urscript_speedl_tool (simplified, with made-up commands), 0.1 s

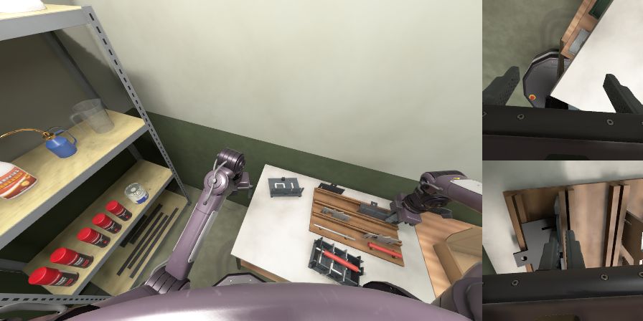R 645 697 268, 0 100 0, -38 0 -93, 8. L -31 569 310, 0 100 0, 100 0 6, 110. Base. Camera 1452, 0 76 65, 100 0 0

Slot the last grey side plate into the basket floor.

right: speedl(in_tool([-0.079, -0.003, -0.002, 0.00, 0.00, 0.00]), a=5)
right: rq_move(234)
left: speedl(in_tool([0.000, 0.000, 0.000, 0.00, 0.00, 0.00]), a=5)
left: rq_move(0)
set_base([0.000, 0.000, 0.00])
